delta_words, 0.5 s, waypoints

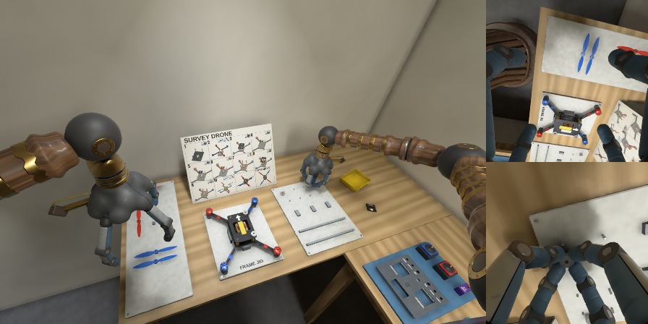R 384 826 772, 0 100 0, -64 0 -77, 15, tips 0 -18 178, 18 -1 178, 1 17 178, -17 1 178. L -240 532 318, 0 100 0, -97 0 23, 150, tips 0 85 179, 85 0 179, 0 -85 179, -85 0 179. Base. Camera 852, 4 68 74, 100 -6 0

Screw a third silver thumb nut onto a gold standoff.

R left 72 up 43 near 68 ccw 27 close 15t500506497i489502494m498490494r510498494 L near 1 open 1t500500500i500500500m500500500r500500500 B500500500
